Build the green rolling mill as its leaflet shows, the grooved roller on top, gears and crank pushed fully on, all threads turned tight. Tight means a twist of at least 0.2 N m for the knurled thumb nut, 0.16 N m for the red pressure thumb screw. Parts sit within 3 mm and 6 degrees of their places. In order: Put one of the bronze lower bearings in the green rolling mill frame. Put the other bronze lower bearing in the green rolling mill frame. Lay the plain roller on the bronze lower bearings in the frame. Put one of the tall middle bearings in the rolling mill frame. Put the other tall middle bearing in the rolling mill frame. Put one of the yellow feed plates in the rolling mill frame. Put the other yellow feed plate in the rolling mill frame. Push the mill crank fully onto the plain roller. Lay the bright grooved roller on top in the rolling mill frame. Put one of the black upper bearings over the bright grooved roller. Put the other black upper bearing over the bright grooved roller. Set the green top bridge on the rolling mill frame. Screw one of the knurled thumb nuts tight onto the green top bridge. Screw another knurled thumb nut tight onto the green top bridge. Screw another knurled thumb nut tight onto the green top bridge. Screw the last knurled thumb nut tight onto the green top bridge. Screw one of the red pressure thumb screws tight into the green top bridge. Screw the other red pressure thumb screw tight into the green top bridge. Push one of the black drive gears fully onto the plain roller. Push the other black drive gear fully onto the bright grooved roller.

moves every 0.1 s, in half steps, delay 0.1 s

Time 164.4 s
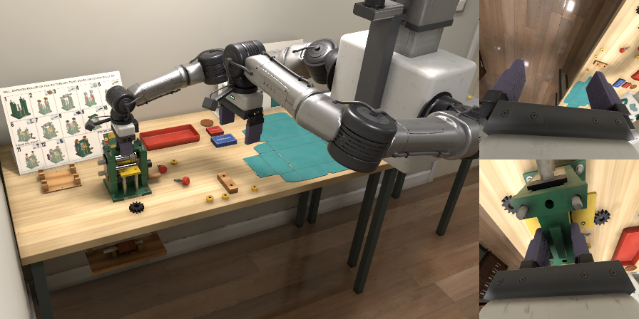C533 R422722603500600500455500589036e492659642 L510646512500600500443500582094e562611450

hold
R502490499
R502468499500498500500
R501452502500494500503
R505446506500490500500
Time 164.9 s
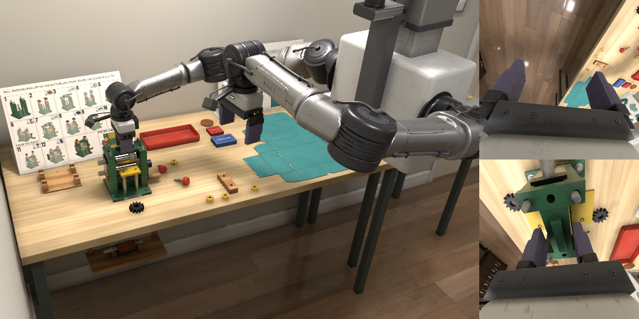C533 R422718603500600500454500589041e492658642 L510646512500600500443500582094e562611450

R518462521500486500500
R539488543500480500500
R559514564500478500500
R569532574499478498500
R571546577499478498500
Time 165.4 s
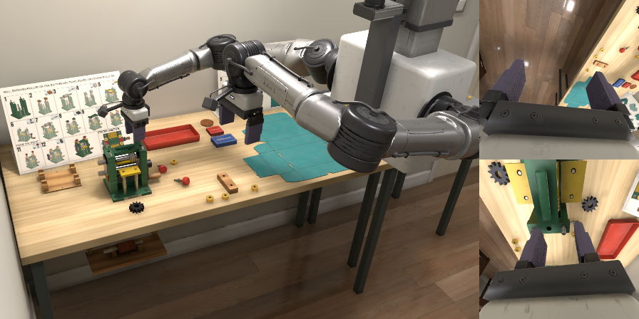C533 R431713614500600500440499580044e498652655 L510646512500600500443500582094e562611450

R571554577500478500500
R567562572500478500500
R564570567499476498500
R558576559499476498500
R552578554500480500500
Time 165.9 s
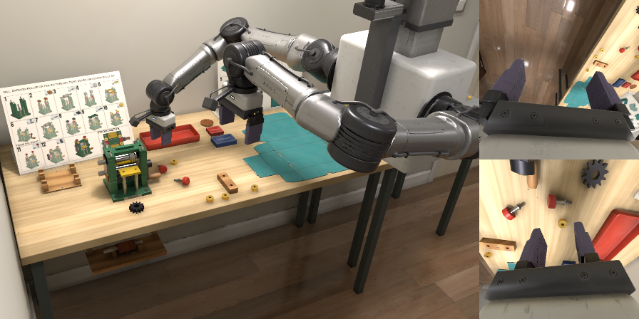C533 R449730634500600500424500565044e509643669 L510646512500600500443500582094e562611450

R540568545500484500500
R528550532500488500500
R515530517500492500500
R506512505
hold
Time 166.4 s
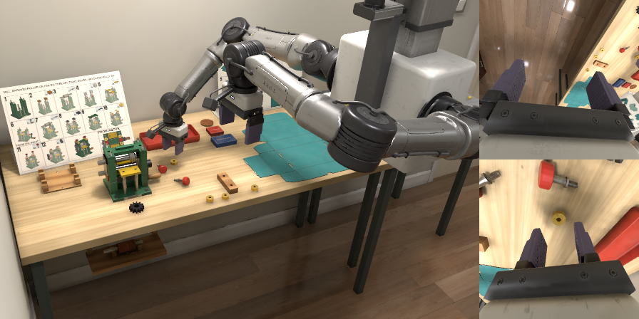C533 R457744643500600500417500555044e512643671 L510646512500600500443500582094e562611450

hold
R500518500
R500536500
R502548499
R500548500
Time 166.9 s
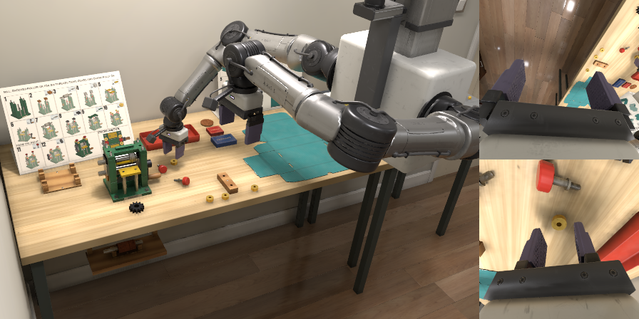C533 R458749643500600500417500555044e511646670 L510646512500600500443500582094e562611450

R500540500
R500528500
hold
R500504500
R500500500
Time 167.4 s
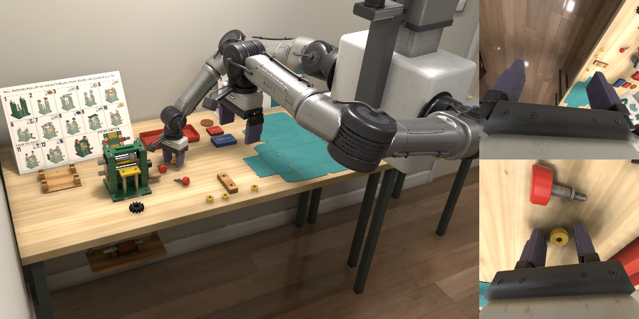C533 R458757643500600500417500555044e510653667 L510646512500600500443500582094e562611450

R500500500500500500471
hold
hold
hold
hold
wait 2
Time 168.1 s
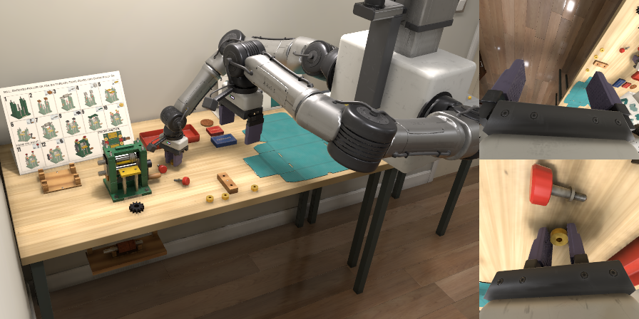C533 R458757643500600500417500555026e510653667 L510646512500600500443500582094e562611450

hold
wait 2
R500478500
R499454498
R494432495
R492420486
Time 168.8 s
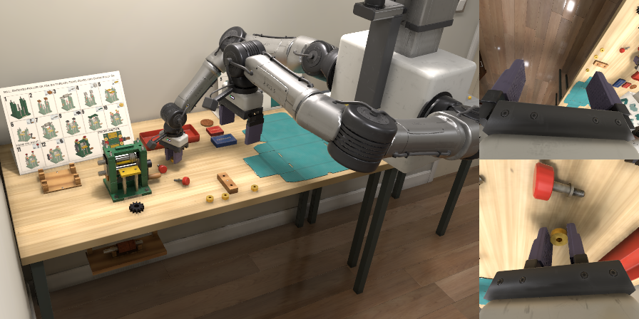C533 R458752643500600500417500555025e510649668 L510646512500600500443500582094e562611450

R488418477
R480420465
R470424445
R461426429
R454432417
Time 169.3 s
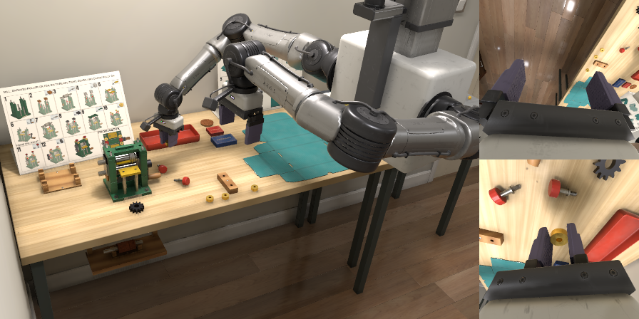C533 R453731635500600500417500555025e511640671 L510646512500600500443500582094e562611450

R451438412
R450442410e462530458
R452446417e456526450
R458456429e464526454
R471472447
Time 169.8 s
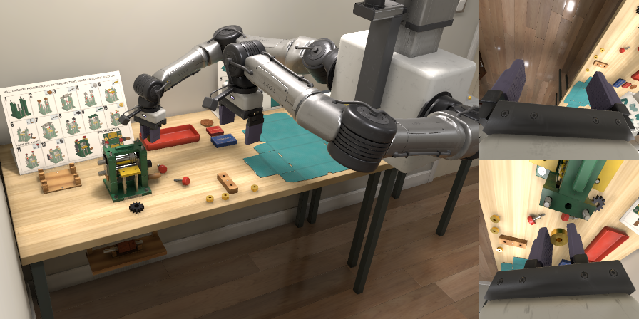C533 R440714611500600500417500555025e502648661 L510646512500600500443500582094e562611450

R484494467
R492512486
R498514494
R500506500
hold
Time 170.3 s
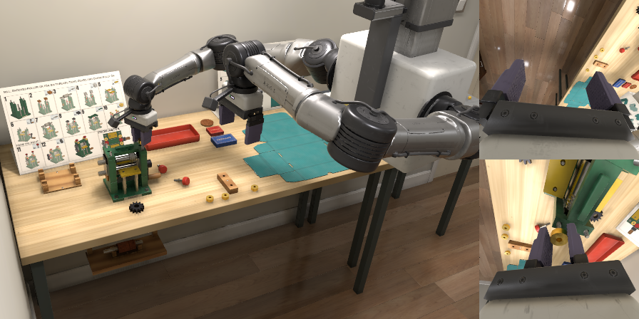C533 R436712603500600500417500555025e498652655 L510646512500600500443500582094e562611450

hold
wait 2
R500502500
R499506498
R499510498502500499500
R500512500
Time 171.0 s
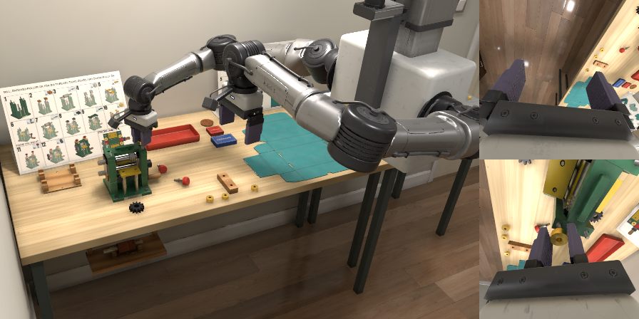C533 R436713603500600500417500555025e498652655 L510646512500600500443500582094e562611450

R500512500502500499500
R500512500
R500512500
R500500500
hold
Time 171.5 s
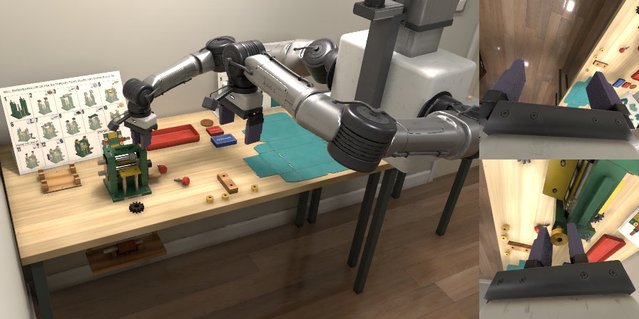C533 R436715603501600501417501555025e498653654 L509646512500600500443500582094e562611450

hold
hold
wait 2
R498492501
R500484500
hold
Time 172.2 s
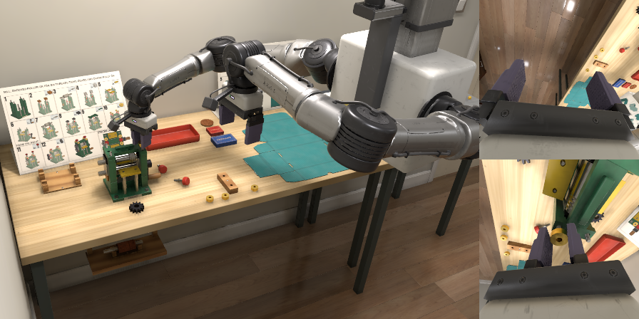C533 R436714603501600501417500555025e498653654 L510646512500600500443500582094e562611450

hold
hold
R500498500
hold
R500504500
R500510500
